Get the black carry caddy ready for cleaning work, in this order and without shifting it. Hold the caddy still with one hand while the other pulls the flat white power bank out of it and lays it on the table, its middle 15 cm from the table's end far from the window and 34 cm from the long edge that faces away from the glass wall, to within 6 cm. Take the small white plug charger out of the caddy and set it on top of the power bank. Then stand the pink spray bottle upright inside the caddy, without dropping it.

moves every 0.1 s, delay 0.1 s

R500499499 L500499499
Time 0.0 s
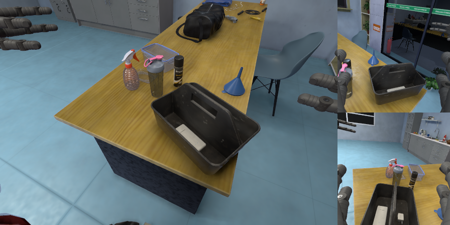C546 R565535307433507574573484567126t518426647i518574647m482574647r482426647e601611248 L433533344596507528529489405126t518574647i518426647m482426647r482574647e386598285

Lt500502499i500498499m500498499r500502499
Lt500510495i500490495m500490495r500510495
Lt500519488i500480489m500480489r500520489
Lt500522484i500476485m500476485r500524485
Lt500517486i500481487m500481487r500519487
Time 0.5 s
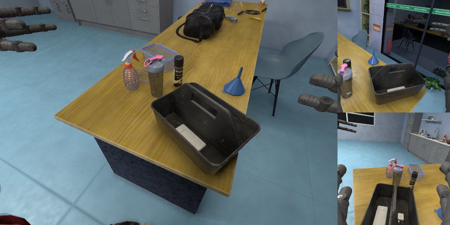C546 R565535307433507574573484567126t518426647i518574647m482574647r482426647e601611248 L433533344596507528529489405126t518592635i518408637m482408637r482592637e386598285

hold
Li500496496m500496496r500504496
hold
hold
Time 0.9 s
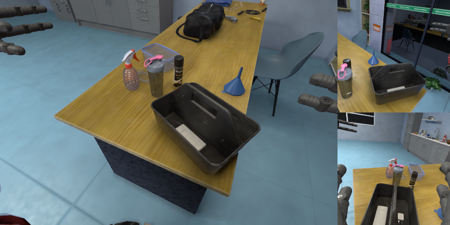C546 R565535307433507574573484567126t518426647i518574647m482574647r482426647e601611248 L433533344596507528529489405126t518601627i518398629m482398629r482602629e386598285

R500501500500499498500t500504500i500496500m500496500r500504500 L504499502498498499500t500496503i500504502m500504502r500496502
R501505502501498494500t500507500i500493500m500493500r500507500 L512500506496496498500t500492506i500508505m500508505r500492505
R502510504501496489500t500510500i500491500m500491500r500509500 L523501511492493496500t500490509i500511507m500511507r500489507
R502515505501495485500t500510500i500490500m500490500r500510500 L531502516489490494500t500489508i500511507m500511507r500489507
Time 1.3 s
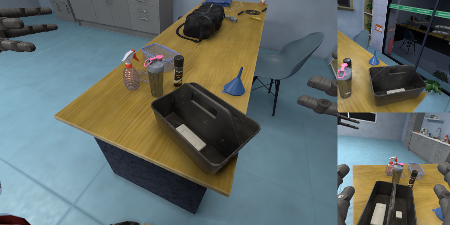C546 R566537308432512572569477569117t518434647i518566647m482566647r482434647e603610247 L438534347594506533534482408126t518594633i518406634m482405634r482594634e387599285

R502518506501495483500t500508500i500490500m500490500r500510500 L535503519487489493500t500496502i500505503m500505503r500495503
R502518506501494482500t500506500i500490500m500490500r500510500 L536503519486488492500t500487507i500520509m500520509r500480509
R502519506501494482500t500505500i500489500m500489500r500511500e511493499 L537503520486487492500t500498502i500503502m500503502r500497502
R502519505502494482500t500506500i500489500m500489500r500511500e509494499 L537503519486488493500t500497502i500509505m500509505r500491505
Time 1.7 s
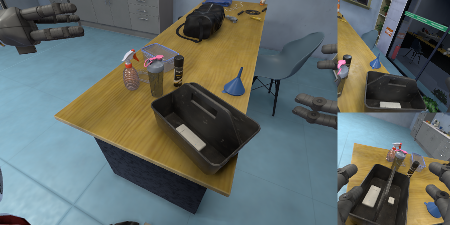C546 R567546311431529567555460574094t518443647i518553647m482553647r482447647e608607246 L453535356588505548545460420126t518583640i518420642m482420642r482580642e388600284

R502518505502494482500t500507500i500489500m500489500r500511500e510493499 L537503519486488493500t500487505i500523508m500523508r500477508
R502518506501494482500t500507500i500489500m500489500r500511500e511491499 L538503520486487493500t500502499i500495498m500495498r500505498e505494516
R502518506501494482500t500508500i500489500m500489500r500511500e518488494 L537502519487488493500
R502519506501494481500t500508500i500489500m500489500r500511500e524484489 L538502520487488492500i500484493m500484493r500516493
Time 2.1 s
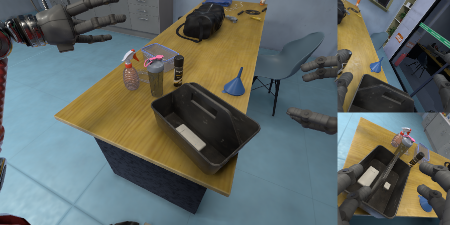C546 R567555313435545561535446577072t518452647i518540647m482540647r482460647e614603245 L468537365579507561553441439126t518583640i518420643m482420643r482580643e389597291

R502519506501494482500t500509500i500490500m500490500r500510500e520485491 L537503519486487492500
R502519506501494482500t500508500i500495500m500495500r500505500e512489497 L535503518486487493500
R502519506501494482500t500509500i500496500m500496500r500504500e508492501 L531504516486488493500
R501519505502494482500t500505500e510490500 L528505513486488493500
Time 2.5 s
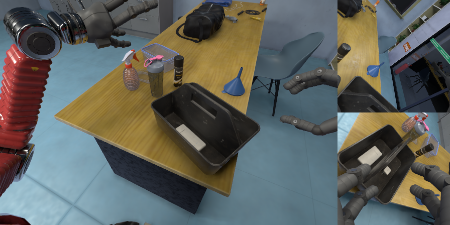C546 R569564316444561557512438578052t518463647i518532647m482532647r482468647e620598243 L483539373568513572554425462126t518586639i518414639m482414639r482586639e402598304

R501518505502494482500t500505500e517483495 L523507509486488493500
R501518505502494482500t500503499i500496499m500496499r500504499e516482496 L519507506486487493500
R502518505501494482500t500508498i500488497m500488497r500512497 L514509503486487493500
R501519506501494482500t500501500i500500499m500500499r500500499 L510511500486488493500
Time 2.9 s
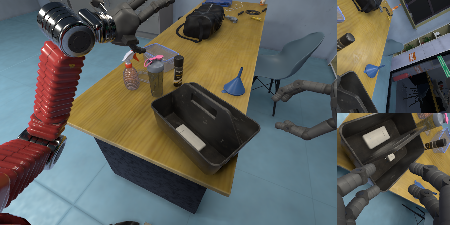C546 R570573318457572554489436576040t518470646i518526646m482526646r482474646e626592242 L491543377556522580550414489126t518586639i518414639m482414639r482586639e418599311

R501519506501494482500t500500501i500504501m500504501r500496501 L505512497487488493500
R501519505502494482500 L501513494487488493500e525508501
R501519505502494482500 L500515492486488493500e522507500
R501518505501494482500i500501500m500501500r500499500 L499515491486488493500e509499502
